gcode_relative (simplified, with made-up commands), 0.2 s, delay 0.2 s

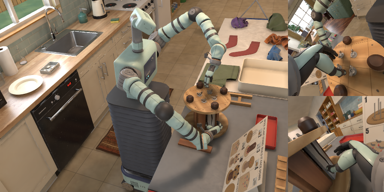R 509 -121 125, -39 88 -28, 91 41 0, 48, tips 12 9 104, 17 70 106, 3 70 105. L 450 24 301, 1 0 -100, 18 98 0, 49, tips 13 -8 105, 18 -70 105, 4 -70 106. Base. Camera 704 -1285 1234, -38 70 -60, 91 39 -11

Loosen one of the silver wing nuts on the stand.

T1 G91 G1 X0.1 Y-0.4 Z-0.1 A0.0 B0.0 C0.0 S48.8
T2 G91 G1 X0.1 Y-0.5 Z0.0 A0.0 B0.0 C0.0 S49.0
M100 (base) 3.7 -35.2 4.4
